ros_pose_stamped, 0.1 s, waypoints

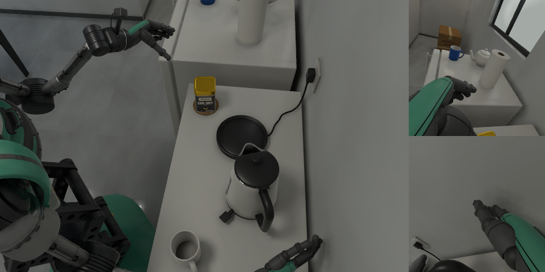R 462 -505 159, 68 72 -13, 73 -69 -1, 22, tips 60 101 76, 26 131 107, 4 145 109, -17 141 101, -39 119 89. L 552 93 306, 64 -51 -57, -62 -78 -1, 96, tips 15 13 123, 21 -106 124, 4 -106 125, -13 -107 122, -27 -101 104. Camera 207 -585 927, 30 46 -84, 80 -60 -4
right_pose: {position: {x: 0.4620, y: -0.5053, z: 0.1588}, orientation: {x: -0.691, y: -0.293, z: -0.605, w: 0.266}}
right_gripper: {position: 0.0223}
right_thumb: {thumb_x: 0.0600, thumb_y: 0.1006, thumb_z: 0.0761}
right_index: {index_x: 0.0258, index_y: 0.1307, index_z: 0.1073}
right_middle: {middle_x: 0.0044, middle_y: 0.1453, middle_z: 0.1092}
right_ring: {ring_x: -0.0172, ring_y: 0.1412, ring_z: 0.1015}
right_little: {little_x: -0.0390, little_y: 0.1192, little_z: 0.0889}
left_pose: {position: {x: 0.5516, y: 0.0925, z: 0.3061}, orientation: {x: 0.837, y: -0.296, z: 0.436, w: 0.148}}
left_gripper: {position: 0.0960}
left_thumb: {thumb_x: 0.0149, thumb_y: 0.0126, thumb_z: 0.1228}
left_index: {index_x: 0.0206, index_y: -0.1057, index_z: 0.1242}
left_middle: {middle_x: 0.0038, middle_y: -0.1064, middle_z: 0.1253}
left_ring: {ring_x: -0.0125, ring_y: -0.1072, ring_z: 0.1217}
left_little: {little_x: -0.0271, little_y: -0.1012, little_z: 0.1039}

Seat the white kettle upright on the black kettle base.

right_pose: {position: {x: 0.4623, y: -0.5051, z: 0.1588}, orientation: {x: -0.690, y: -0.293, z: -0.605, w: 0.266}}
right_gripper: {position: 0.0000}
right_thumb: {thumb_x: 0.0640, thumb_y: 0.0961, thumb_z: 0.0794}
right_index: {index_x: 0.0232, index_y: 0.0833, index_z: 0.1072}
right_middle: {middle_x: 0.0048, middle_y: 0.0917, middle_z: 0.1153}
right_ring: {ring_x: -0.0141, ring_y: 0.0901, ring_z: 0.1108}
right_little: {little_x: -0.0339, little_y: 0.0831, little_z: 0.0975}
left_pose: {position: {x: 0.5513, y: 0.0922, z: 0.3069}, orientation: {x: 0.837, y: -0.296, z: 0.436, w: 0.148}}
left_thumb: {thumb_x: 0.0157, thumb_y: 0.0133, thumb_z: 0.1227}
left_index: {index_x: 0.0205, index_y: -0.1057, index_z: 0.1244}
left_middle: {middle_x: 0.0038, middle_y: -0.1066, middle_z: 0.1253}
left_ring: {ring_x: -0.0125, ring_y: -0.1072, ring_z: 0.1218}
left_little: {little_x: -0.0276, little_y: -0.1049, little_z: 0.1016}
